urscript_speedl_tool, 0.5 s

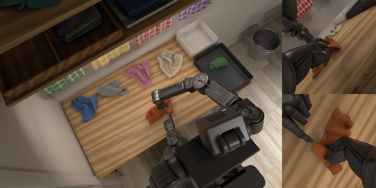R 36 1442 476, 69 69 22, -66 72 -20, 5, tips 14 32 103, 17 50 105, 4 49 105, -10 45 102, -23 46 92. L 50 1451 361, -7 93 36, 18 37 -91, 0, tips 28 -65 79, 24 -92 102, 5 -34 54, -8 -32 49, -19 -32 46. Base. Camera 2288, -9 93 36, 100 10 0

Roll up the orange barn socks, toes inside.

speedl(in_tool([0.000, 0.005, 0.002, 0.10, -0.01, -0.03]), a=5) # right
rq_move(255) # right
set_thumb([0.000, 0.000, 0.000]) # right
set_index([0.000, 0.000, 0.000]) # right
set_middle([0.000, 0.000, 0.000]) # right
set_ring([0.000, 0.000, 0.000]) # right
set_little([0.000, 0.000, 0.000]) # right
speedl(in_tool([0.000, 0.000, 0.000, 0.00, 0.00, 0.00]), a=5) # left
rq_move(255) # left
set_thumb([0.000, 0.000, 0.000]) # left
set_index([0.000, 0.000, 0.000]) # left
set_middle([0.000, 0.000, 0.000]) # left
set_ring([0.000, 0.000, 0.000]) # left
set_little([0.000, 0.000, 0.000]) # left
set_base([0.000, 0.000, 0.000])
